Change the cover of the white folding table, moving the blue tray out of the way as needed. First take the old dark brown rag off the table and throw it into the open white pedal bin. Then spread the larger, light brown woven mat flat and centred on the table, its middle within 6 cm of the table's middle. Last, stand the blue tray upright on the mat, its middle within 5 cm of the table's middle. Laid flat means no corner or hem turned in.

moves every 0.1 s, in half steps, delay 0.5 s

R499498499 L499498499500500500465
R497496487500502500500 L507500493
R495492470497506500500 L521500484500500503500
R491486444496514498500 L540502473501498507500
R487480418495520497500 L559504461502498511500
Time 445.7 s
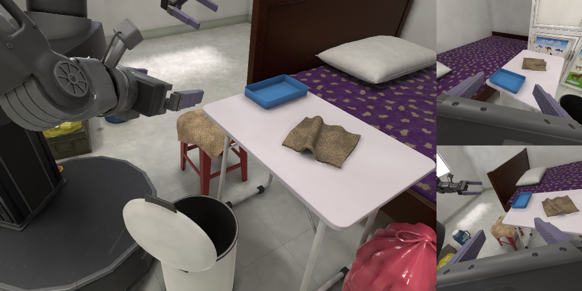C539 R481565380533540586590514459110e411467323 L494570516585538463453524415110e419465518

R485476401493522498500 L571506451503498513500
R485476396492522499500 L577506445502498514500
R485474396493522498500 L581506444502496514500
R485474396492524497500 L581506444502496514500
R485474393492524497500 L580506445502496514500
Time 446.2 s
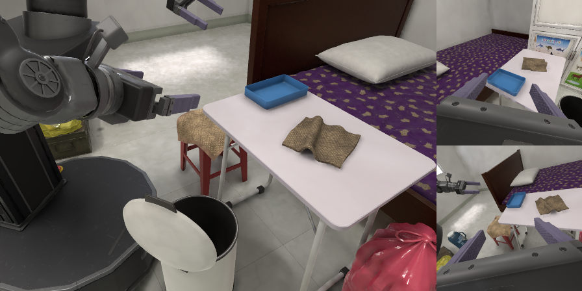C539 R479562368541542581586512450110e404463323 L503571510583542464452522415087e421464516

R485474393493524498500 L581506447502498514500
R486476400493522498500 L580506445502498514500
R486478408493520498500 L579506444502496514500
R487482428494516500500 L576510441503496513500e546528494
R493486453496512498500 L573512438503498513500e550534493
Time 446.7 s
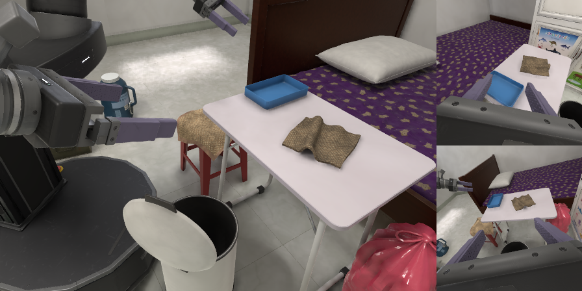C539 R475555338559547566573505431110e392458325 L526574495577554467451517414075e430464512

R494494476 L569516436502498514500
R496498490 L564518430502496514500
L558524427502496514500
R500498503500500500500 L553526424502498514500
L547530424502498514500
